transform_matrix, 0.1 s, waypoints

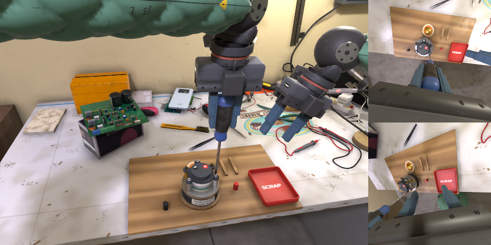R 627 -362 923, 15 39 -91, -33 -84 -42, 60. L 644 -207 998, 0 1 -100, -46 -89 -1, 29. Camera 342 65 1261, 71 -43 -56, -52 -86 1
right matrix: 0.932 -0.328 0.154 0.627 -0.362 -0.844 0.395 -0.362 0.000 -0.424 -0.906 0.923; gripper: 0.060
left matrix: 0.886 -0.463 0.004 0.644 -0.463 -0.886 0.005 -0.207 0.001 -0.007 -1.000 0.998; gripper: 0.029

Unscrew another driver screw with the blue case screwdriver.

right matrix: 0.933 -0.327 0.150 0.627 -0.360 -0.846 0.393 -0.362 -0.002 -0.421 -0.907 0.923; gripper: 0.061
left matrix: 0.178 -0.984 -0.005 0.645 -0.984 -0.178 0.003 -0.205 -0.004 0.004 -1.000 0.998; gripper: 0.000
